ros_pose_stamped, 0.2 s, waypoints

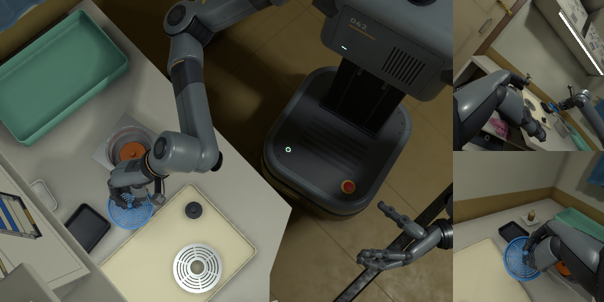R 645 -286 116, 35 19 -92, 30 -95 -8, 0, tips 15 37 123, 25 58 124, 6 44 66, -13 41 58. L 414 181 144, 16 -98 -7, -98 -15 -16, 96, tips 17 13 122, 29 -106 124, 6 -107 125, -18 -107 121. Camera 745 35 1362, -24 -16 -96, -55 83 0
right_pose: {position: {x: 0.6453, y: -0.2862, z: 0.1160}, orientation: {x: -0.970, y: -0.139, z: -0.189, w: 0.070}}
right_gripper: {position: 0.0000}
right_thumb: {thumb_x: 0.0145, thumb_y: 0.0369, thumb_z: 0.1226}
right_index: {index_x: 0.0245, index_y: 0.0581, index_z: 0.1241}
right_middle: {middle_x: 0.0056, middle_y: 0.0438, middle_z: 0.0658}
right_ring: {ring_x: -0.0134, ring_y: 0.0412, ring_z: 0.0580}
left_pose: {position: {x: 0.4138, y: 0.1813, z: 0.1436}, orientation: {x: 0.517, y: -0.516, z: 0.555, w: 0.399}}
left_gripper: {position: 0.0960}
left_thumb: {thumb_x: 0.0168, thumb_y: 0.0126, thumb_z: 0.1220}
left_index: {index_x: 0.0291, index_y: -0.1059, index_z: 0.1235}
left_middle: {middle_x: 0.0056, middle_y: -0.1069, middle_z: 0.1246}
left_ring: {ring_x: -0.0180, ring_y: -0.1070, ring_z: 0.1210}

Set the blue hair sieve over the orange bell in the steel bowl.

right_pose: {position: {x: 0.6039, y: -0.3203, z: 0.1208}, orientation: {x: -0.978, y: -0.092, z: -0.180, w: 0.055}}
right_thumb: {thumb_x: 0.0202, thumb_y: 0.0522, thumb_z: 0.1174}
right_index: {index_x: 0.0236, index_y: 0.0426, index_z: 0.1174}
right_middle: {middle_x: 0.0056, middle_y: 0.0438, middle_z: 0.0648}
right_ring: {ring_x: -0.0132, ring_y: 0.0413, ring_z: 0.0577}
left_pose: {position: {x: 0.4138, y: 0.1813, z: 0.1434}, orientation: {x: 0.517, y: -0.516, z: 0.555, w: 0.399}}
